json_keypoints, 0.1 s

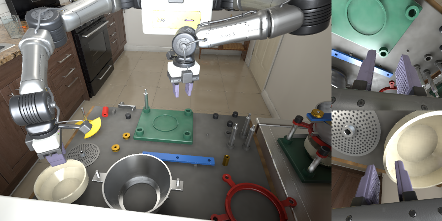R 665 -289 96, 0 0 -100, 87 50 0, 27. L 404 51 180, 0 0 -100, -34 94 -1, 34. Base. Camera 1001 64 549, -79 -9 -61, -12 99 0
{"right": {"points": [664.8, -289.4, 215.7, 644.5, -301.0, 95.7, 685.3, -277.6, 95.7]}, "left": {"points": [403.8, 51.4, 299.6, 394.9, 76.1, 179.5, 413.3, 25.5, 179.8]}, "base": [0.0, 0.0, 0.000]}

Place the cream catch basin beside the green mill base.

{"right": {"points": [664.7, -289.6, 215.7, 644.3, -301.2, 95.7, 685.1, -277.9, 95.7]}, "left": {"points": [425.6, 99.8, 298.9, 414.3, 123.9, 178.9, 437.6, 75.4, 179.0]}, "base": [-0.1, 0.0, 0.000]}
